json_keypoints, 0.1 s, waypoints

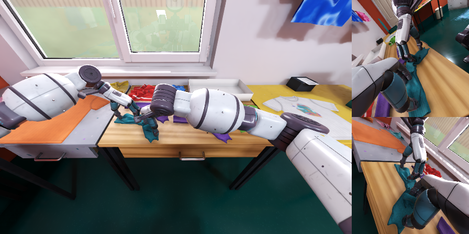R 670 123 786, 0 1 -100, 83 55 0, 62, tips 22 16 154, 30 101 154, 6 98 155. L 755 271 785, 0 0 -100, -1 100 0, 62, tips 21 -16 153, 30 -101 154, 6 -97 155. Base. Head 0 42. Camera 265 0 1223, 74 0 -67, 0 -100 0
{"right": {"points": [670.5, 121.2, 905.7, 635.9, 99.8, 785.6, 704.6, 145.4, 785.9], "thumb": [21.5, 16.5, 153.6], "index": [30.0, 101.1, 154.3], "middle": [5.5, 97.6, 154.5]}, "left": {"points": [755.4, 271.4, 905.4, 755.1, 312.5, 785.4, 755.7, 230.2, 785.5], "thumb": [21.2, -16.4, 153.2], "index": [29.6, -100.6, 153.6], "middle": [6.0, -97.5, 154.8]}, "base": [0.0, 0.0, 0.000], "head": [0.001, 0.732]}

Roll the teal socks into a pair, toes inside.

{"right": {"points": [667.8, 120.2, 905.7, 634.6, 98.7, 785.5, 701.9, 142.5, 785.9], "thumb": [21.6, 17.8, 153.5], "index": [30.0, 98.1, 154.3], "middle": [5.5, 98.5, 154.5]}, "left": {"points": [755.3, 275.3, 905.4, 755.2, 315.7, 785.4, 755.6, 235.0, 785.4], "thumb": [21.2, -17.6, 152.9], "index": [29.6, -98.5, 154.8], "middle": [6.1, -98.4, 154.8]}, "base": [0.1, 0.1, 0.000], "head": [-0.005, 0.735]}
